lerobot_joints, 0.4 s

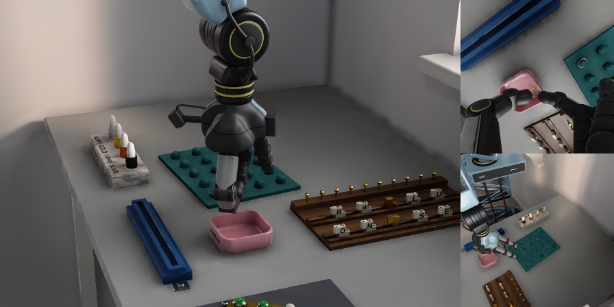R joints 38 39 28 118 -32 30 -52, 615 -140 834, 2 3 -100, 43 90 4, 10, tips 0 -21 158, 30 118 163, 0 12 160, -30 120 161. Torso joints 484. Base. Camera 376 -1213 1390, 19 90 -40, 98 -21 0
{"j1.pos": 38.1, "j2.pos": 39.4, "j3.pos": 28.3, "j4.pos": 117.8, "j5.pos": -32.3, "j6.pos": 29.9, "j7.pos": -51.7, "grip.pos": 6, "thumb_x.pos": 0.0, "thumb_y.pos": -20.8, "thumb_z.pos": 158.2, "index_x.pos": 30.3, "index_y.pos": 117.9, "index_z.pos": 162.7, "middle_x.pos": 0.0, "middle_y.pos": 12.2, "middle_z.pos": 160.0, "ring_x.pos": -30.3, "ring_y.pos": 119.9, "ring_z.pos": 161.3, "t1.pos": 484.3, "forward.pos": 0.0, "left.pos": 0.0, "turn_left.pos": 0.0}

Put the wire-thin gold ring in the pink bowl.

{"j1.pos": 42.1, "j2.pos": 40.3, "j3.pos": 29.7, "j4.pos": 116.0, "j5.pos": -33.8, "j6.pos": 31.4, "j7.pos": -54.9, "grip.pos": 5, "thumb_x.pos": 0.0, "thumb_y.pos": -19.5, "thumb_z.pos": 157.4, "index_x.pos": 30.3, "index_y.pos": 118.2, "index_z.pos": 162.3, "middle_x.pos": 0.0, "middle_y.pos": 10.5, "middle_z.pos": 159.3, "ring_x.pos": -30.3, "ring_y.pos": 120.9, "ring_z.pos": 160.0, "t1.pos": 483.9, "forward.pos": 0.0, "left.pos": 0.0, "turn_left.pos": 0.0}
